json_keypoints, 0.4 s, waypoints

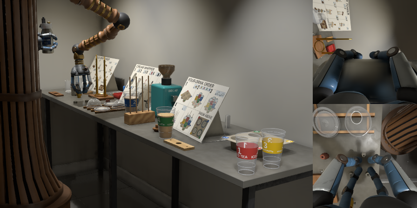R 465 -228 97, -13 -12 -98, 3 99 -13, 30, tips 0 -25 179, 25 0 179, 0 25 178, -25 0 179. L 567 1 423, 70 -71 1, 50 50 71, 39, tips 0 32 174, 25 2 173, -3 -26 173, -25 -2 172. Base. Camera -2407 -1308 604, 96 19 -19, 20 -98 1
{"right": {"points": [480.1, -213.8, 215.3, 464.1, -253.3, 100.3, 465.8, -203.3, 94.0], "thumb": [0.0, -24.9, 178.6], "index": [25.0, 0.0, 178.7], "middle": [0.2, 25.2, 178.3], "ring": [-25.2, 0.1, 179.1]}, "left": {"points": [483.3, 86.5, 421.9, 582.1, 15.5, 444.0, 552.4, -14.1, 402.0], "thumb": [0.0, 32.5, 174.5], "index": [25.2, 1.7, 173.0], "middle": [-2.8, -26.4, 172.5], "ring": [-25.4, -2.4, 172.3]}, "base": [0.0, 0.0, 0.000]}

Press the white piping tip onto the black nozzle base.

{"right": {"points": [455.2, -243.3, 166.5, 454.9, -268.9, 46.6, 456.9, -218.2, 46.5], "index": [24.8, 0.0, 178.4], "middle": [0.2, 25.5, 178.4], "ring": [-25.0, 0.1, 178.3]}, "left": {"points": [482.6, 85.9, 424.0, 577.8, 11.2, 439.7, 555.4, -10.8, 408.4], "thumb": [-1.0, 7.1, 160.9], "index": [7.9, -16.3, 164.7], "middle": [17.0, -8.0, 163.6], "ring": [-10.0, 17.6, 164.9]}, "base": [0.1, 0.1, 0.000]}
